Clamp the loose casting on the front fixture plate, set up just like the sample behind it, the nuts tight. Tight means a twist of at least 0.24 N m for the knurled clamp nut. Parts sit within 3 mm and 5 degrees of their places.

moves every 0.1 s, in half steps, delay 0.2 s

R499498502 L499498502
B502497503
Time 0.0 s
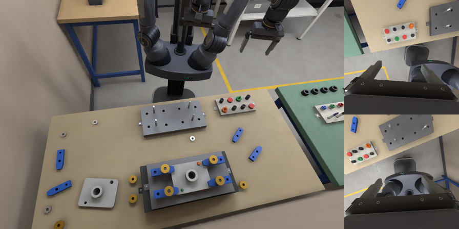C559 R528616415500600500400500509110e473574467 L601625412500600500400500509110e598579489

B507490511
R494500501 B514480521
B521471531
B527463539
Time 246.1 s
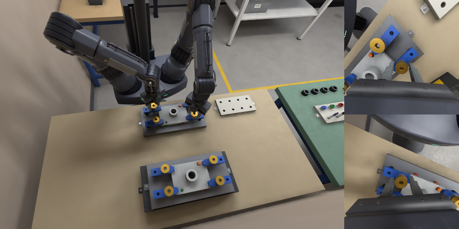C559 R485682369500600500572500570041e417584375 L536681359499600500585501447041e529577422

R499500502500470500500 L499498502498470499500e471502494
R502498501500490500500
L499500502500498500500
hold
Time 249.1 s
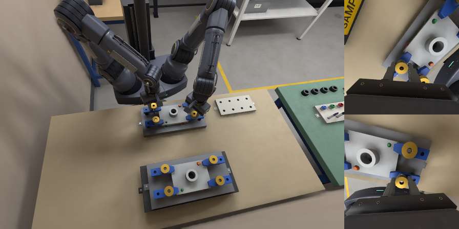C559 R484682368500600500408500462032e425577389 L536682358500600500438500579033e549581424

R501500506500610500500 L502500504500610500500
R501500506500610500500 L500500503500610500500
R501500506500608500500 L500500503500606500500
R501500506500610500500 L500500503500608500500
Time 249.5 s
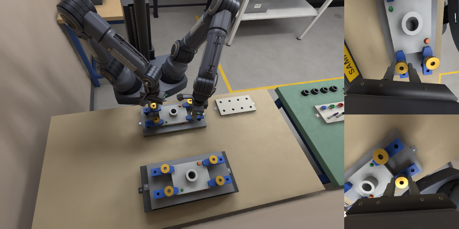C559 R484682368500600501406500533032e426576392 L536682358500600500506500600033e554583424

R502500504500602500510 L500500503500602500510
R502498504500568500509 L500500503500568500508
R502498504500522500500 L500500503500522500500
R502498504500464500500 L500500503500464500500
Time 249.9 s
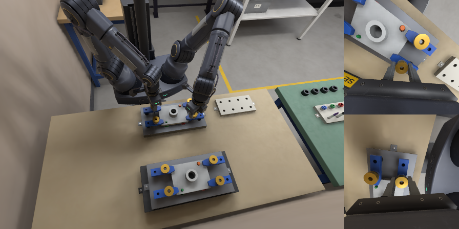C559 R484682369501600500468500595032e428575396 L536682359500600500582500557033e558585424

R502498504500418500500 L499498502500418500500
R499500502502398501500 L499498502500398500500
R497500500500396500500 L498498499498396499500
R499500502500394500500 L499500502500396500500
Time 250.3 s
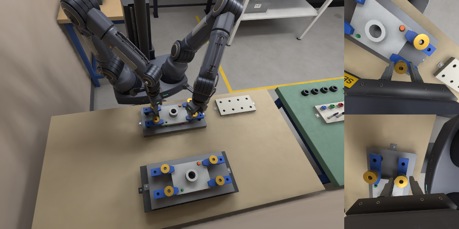C559 R485682369500600500451500587042e428575395 L536682359500600500569500572041e557584424

R499498502500392500500 L499498502500394500500e476490498
R499498502500396500500 L499498502500396500500
R497500500500394500500 L499498502500394500500
R499500502500394500500 L499500502500394500500
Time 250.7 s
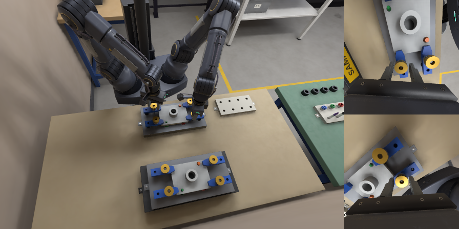C559 R485682369500600500406500535041e426576391 L537682359499600500508500600041e552583424

R499500502500396500500 L499498502500396500500
R499498502500394500500 L499498502500394500500
R499498502500394500500 L499498502500394500500
R500500503500394500500 L499500502500396500500
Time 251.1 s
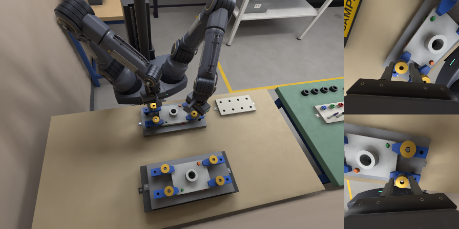C559 R485682369500600500414500449041e425577388 L536682359499600500427500568041e548581424

R499500502500394500500 L499500502500396500500
R499498502500396500500 L500498503500396500500
R499498502500396500500 L500498503500396500500
R499500502500394500500 L499498502500394500500
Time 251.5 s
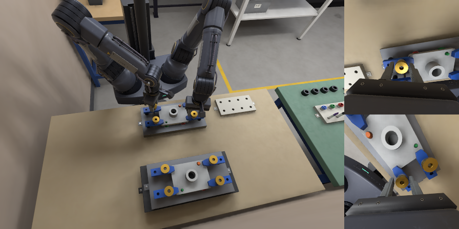C559 R485682369500600500468500405041e423578385 L536682359500600499400500505041e544580424

R499500502500396500500 L499498502500396500500
R499500502500394500500 L499498502500394500500
R500500503500396500500 L499500502500396500500
R499500502500392500500 L500500500500394500500
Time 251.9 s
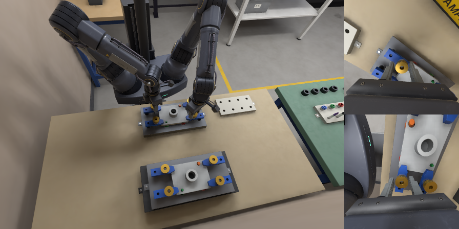C559 R485682369500600500554500416041e421580382 L536682359500600500434500425041e540579423

R499498502500396500500 L499498502500398500500
R499498502500396500500 L499498502500396500500
R500498503500396500500 L500500503500396500500
R500500503501396498500 L500500503500396500500e463498495
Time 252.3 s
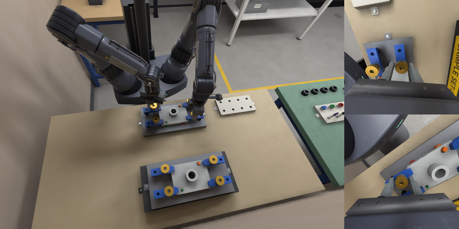C559 R485682369500600500598500480041e419581379 L536682359500600500506500400041e535578423

R499500502501400498481 L500498503500400500481
R499500502500434500500 L499498502500434500500
R499498502498470499500 L499498502500472500500
L499500502500492500500
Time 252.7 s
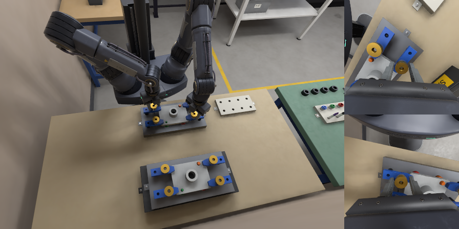C559 R485682369500600500589500546041e417584375 L537682359500600500568500427041e527578422

R500498503500498500500
hold
hold
hold
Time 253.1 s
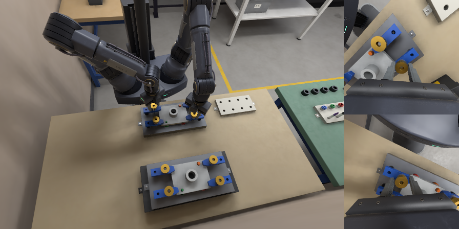C559 R485682369501600500576500565040e417584375 L536682359500600500583500444033e526578421

hold
R500500503500544500500 L500500503500542500500
R500500503500586500500 L500500503500584500500
R500500503500598500500 L500500503500598500500
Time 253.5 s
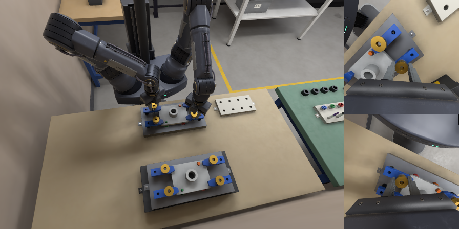C559 R484682369500600500579500562032e417584375 L536682359500600500580500440033e526578421

R500500503500602500500 L499500502500602500500
R500500503500600500500 L497500503500600500500
R500500503500600500500 L497500503499600502500
R500500503500598500500 L497500503499598502500
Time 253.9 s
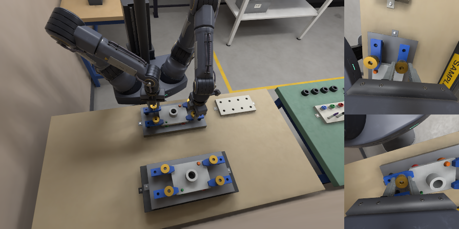C559 R484682369500600500600500491032e419582378 L536682359500600500518500402033e532578422

R500500503500600500500 L499500504500600500500
R500500503499600502500 L499500504500598500500
R500500503499602502500 L499500504500600500500
R500500503500600500500 L499500504500600500500
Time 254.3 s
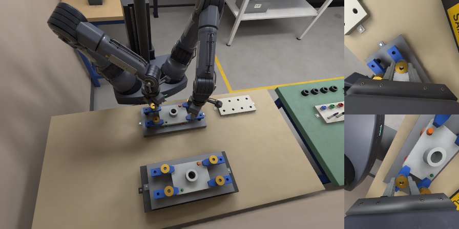C559 R485682369500600500573500432032e420580382 L536682358500600500454500411033e538578423

R500500503500600500500 L499500504502598501500
R499500504500600500500 L499500504502598501500
R499500504500600500500 L499500504500600500500
R499500504500598500500 L499500504500598500500
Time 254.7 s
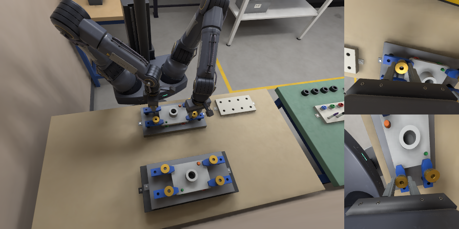C559 R485682369500600500496500400032e422579384 L536682358500600500403500476033e543579423

R499500504500602500500 L499500504500600500500
R499500504500600500500 L499500504500600500500
R499500504500600500500 L499500504500600500500
R499500504500602500500 L499500504500602500500
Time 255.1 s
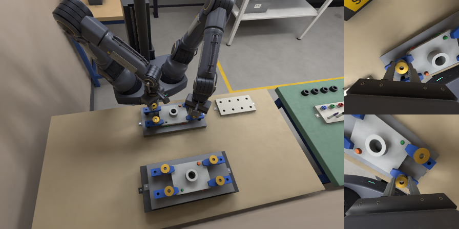C559 R485682368500600500429500430032e424578387 L536682358500600499412500548033e547581424

R499500504500594500500 L500500503500594500500
R499500504500560500500 L499500502500558500500
hold
hold
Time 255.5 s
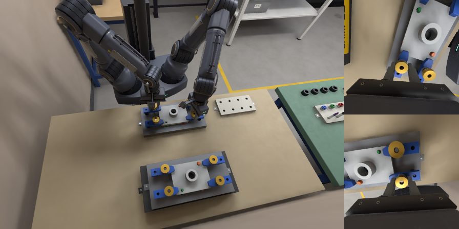C559 R484682368500600500400500492032e425577390 L537682359500600500464500593033e551582424

L497500503500502500500
R501500506500506500500 L497500503500510500500
R501500506500532500500 L497500503500546500500
R501500506500558500500 L497500503500586500500
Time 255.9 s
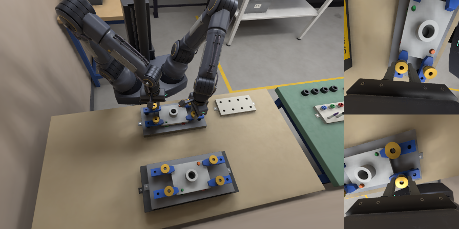C559 R484682368500600500400500496032e425577390 L537682359500600500468500595032e551582424

R501500506500570500500 L497500503500602500500
R501500506500568500500 L497500503500600500500
R500500503500544500500 L499500504500566500500
hold
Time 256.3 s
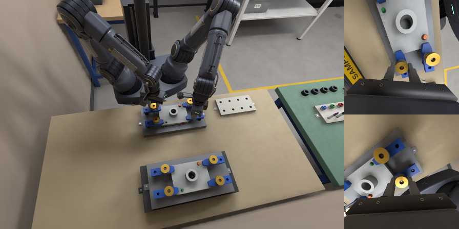C559 R485682369500600500407500536033e426576392 L536682358500600500527500596033e554583424

R499500502500504500500
R499500502500502500500
R499500502500502500513 L499500504500502500513
hold
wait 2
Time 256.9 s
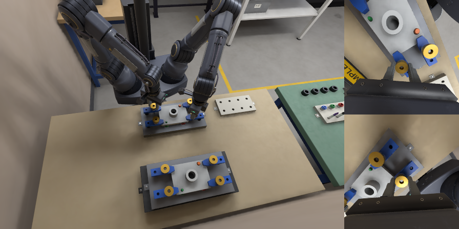C559 R485682369500600500412500548033e427576392 L536682358500600500545501589033e555584424

hold
hold
R499496502 L500496500
R499482502 L499482502
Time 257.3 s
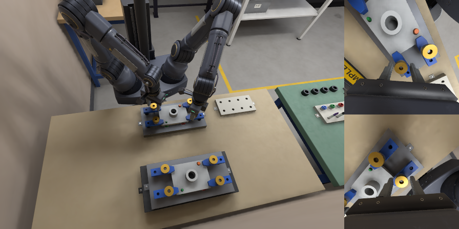C559 R485682369500600500413500549046e427576392 L536682359500600500546500589046e555584424

R496466502500500500504 L502464501500500500504
R480448499 L515446504
R464434494 L534434510
R445428491 L550430512
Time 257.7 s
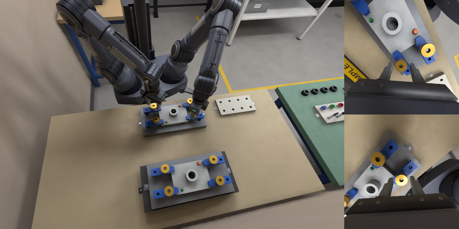C559 R484680369500600500413500549046e424576394 L537680359500600500546500589046e555583426

R435430488 L561430514
R431436487 L567434513
R428440487 L568440515
R434450489 L563450515
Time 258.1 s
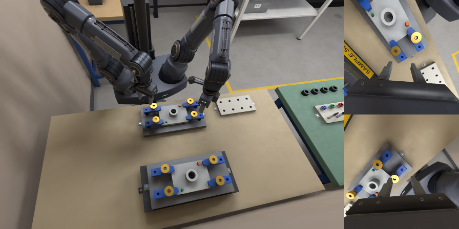C559 R474664367500600500413500549050e409576400 L547664361499600500546501589050e555581435

R445466491 L551466513
R462488492 L536486509
R478504498 L522502505
R490506500 L509506502
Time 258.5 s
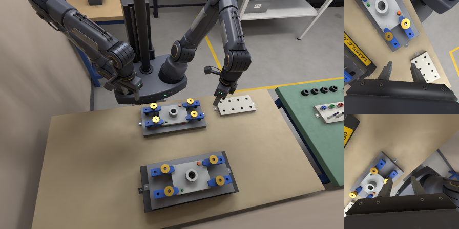C559 R460653364500600500413500549050e396580407 L561653364499600500546501589050e556580441

hold
hold
hold
hold
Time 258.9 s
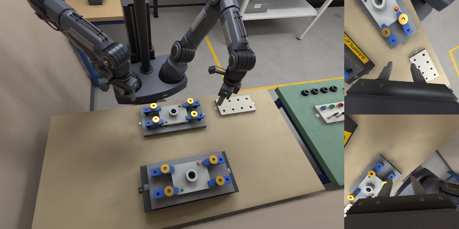C559 R457654363500600500413500549050e395580408 L564654364499600500546500589050e556580441

hold
hold
hold
hold
